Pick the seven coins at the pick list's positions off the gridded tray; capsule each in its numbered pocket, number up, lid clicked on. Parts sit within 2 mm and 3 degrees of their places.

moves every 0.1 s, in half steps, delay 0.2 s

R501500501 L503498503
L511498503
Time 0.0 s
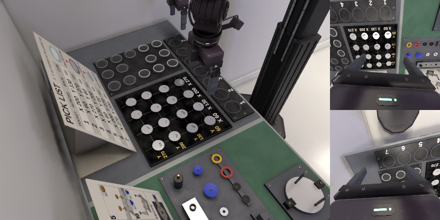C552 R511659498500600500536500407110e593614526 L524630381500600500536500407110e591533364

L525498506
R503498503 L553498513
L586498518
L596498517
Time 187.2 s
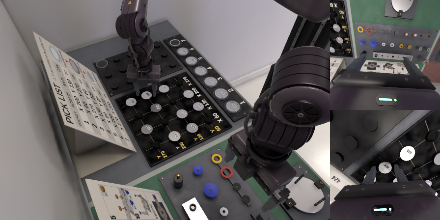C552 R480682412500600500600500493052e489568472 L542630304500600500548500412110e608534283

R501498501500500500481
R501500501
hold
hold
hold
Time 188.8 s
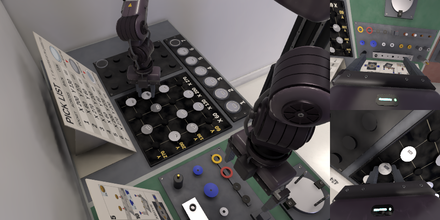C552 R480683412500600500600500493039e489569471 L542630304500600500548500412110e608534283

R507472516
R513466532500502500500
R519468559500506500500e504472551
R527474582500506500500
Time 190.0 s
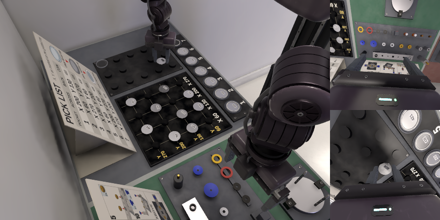C552 R494674454500600500598500482039e503555507 L542630304500600500548500412110e608534283

R535500596500508500500
R534498595500508500500
R532502587500506500500
R529508577500506500500
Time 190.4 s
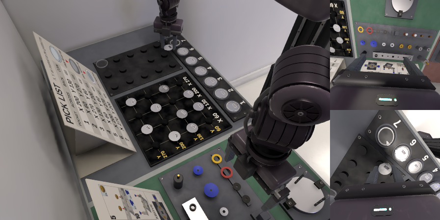C552 R502674475500600500597500475039e516547519 L542630304500600500548500412110e608534283

R522512559
R516514543500504500500
R509510524
R505506511
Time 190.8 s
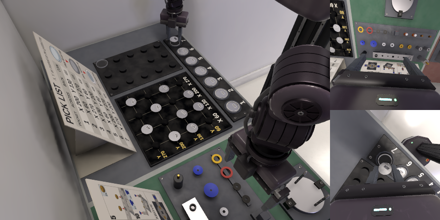C552 R508676490500600500596500472039e524541524 L542630304500600500548500412110e608534283

R504502504
hold
R503498500
hold
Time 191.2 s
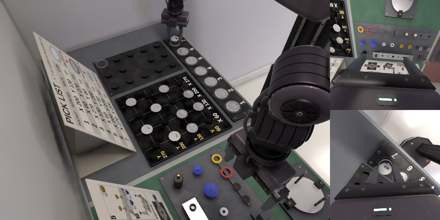C552 R509678493500600500596500471039e524541524 L542630304500600500548500412110e608534283

hold
hold
R501498499
R500498497
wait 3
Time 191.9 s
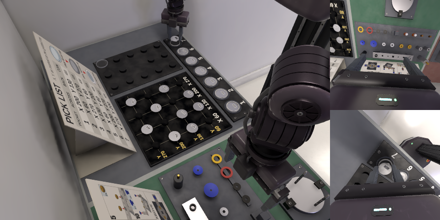C552 R508678493500600500596500471039e524541524 L542630304500600500548500412110e608534283

R503508500
R504516499
R504516499
R503512500
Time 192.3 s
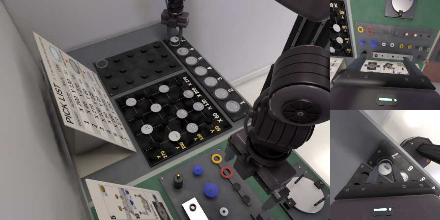C552 R508679493500600500596500471039e523541524 L542630304500600500548500412110e608534283

R503508503
R504504502
hold
R503500500500500500510
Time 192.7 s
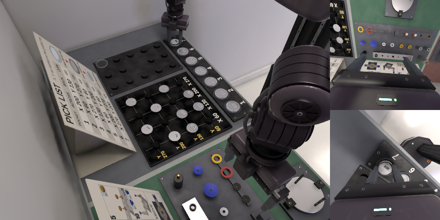C552 R508682493500600500596500471039e521543523 L542630304500600500548500412110e608534283

hold
R501498499
hold
hold
hold
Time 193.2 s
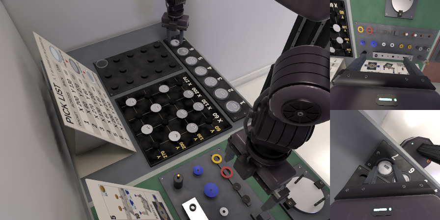C552 R509682493500600500596500471049e521544523 L542630304500600500548500412110e608534283

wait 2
R501492501
R500484500
R489474494
R474470486500500500515
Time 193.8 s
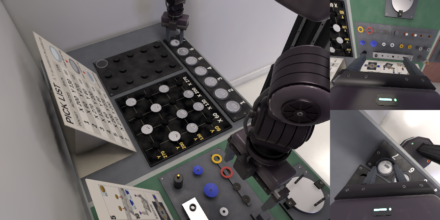C552 R508681493500600500596500471049e521543523 L542630304500600500548500412110e608534283

R447474476
R425480464
R412488459
R408494457
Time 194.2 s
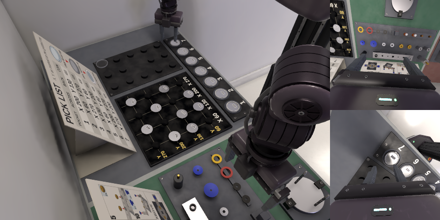C552 R499675489500600500596500471049e522542524 L542630304500600500548500412110e608534283

R408496457e448528461
R409498459
R408496457
R411498457
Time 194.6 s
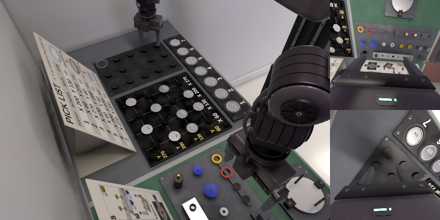C552 R478674480500600500596500471064e513547518 L542630304500600500548500412110e608534283

R408498457
R409498459
R409498459e453522426
R411498457e452520416
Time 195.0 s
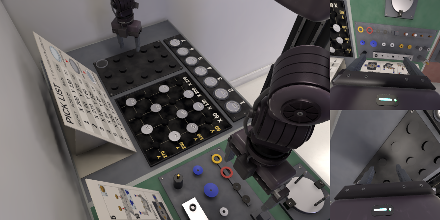C552 R457674470501600500596499471064e502553506 L542630304500600500548500412110e608534283

R418498462
R428500466
R446504474
R462508483
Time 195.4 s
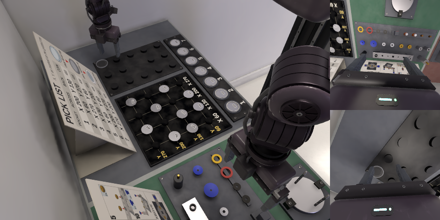C552 R437674462501600500596499471064e492558490 L542630304500600500548500412110e608535283

R479506492
R493502496
R500500500
hold
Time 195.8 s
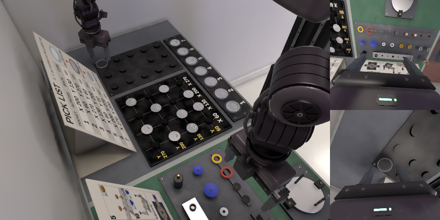C552 R429676458501600500596499471064e488563476 L542630304500600500548500412110e608535283

hold
hold
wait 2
R506496500
hold
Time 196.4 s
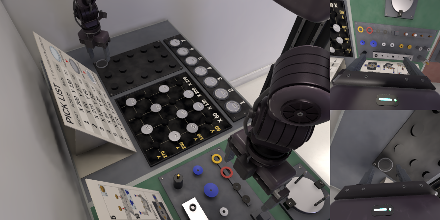C552 R429676458500600500596500471064e488563476 L542630304500600500548500412110e608535283

R504496502
hold
hold
R504512499
R506526497
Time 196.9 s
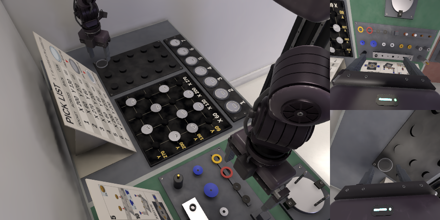C552 R429676459500600500596500471064e488563476 L542630304500600500548500412110e608535283

R504528499
R504520502
R504508502
hold
